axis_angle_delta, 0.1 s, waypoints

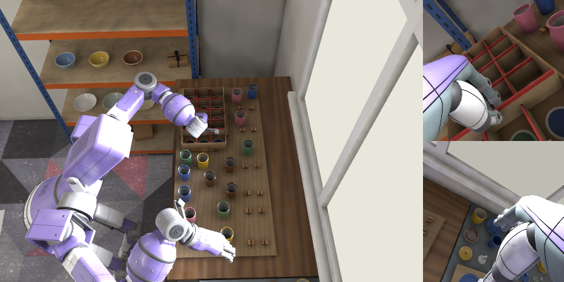R 555 -174 357, 0 0 -100, 100 0 0, 96, tips 15 -12 123, 21 106 124, 4 106 125, -13 107 122. L 411 470 79, 0 10 -100, 11 -99 -10, 0, tips 15 -39 124, 23 -52 125, 5 -52 125, -10 -43 56. Base. Camera 632 -547 1506, -10 55 -83, 99 15 -2

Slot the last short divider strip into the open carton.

right position: 0.0 0.0 0.0; rotation: -0.81 -0.59 0.01 0.1
left position: 0.0 0.0 -1.4; rotation: -0.29 0.96 0.05 1.0; thumb: 0.0 -1.6 -0.6; index: -0.2 0.9 -0.3; middle: 0.1 0.8 -0.5; ring: 0.0 0.0 0.0
base: 0.0 -0.1 0.0
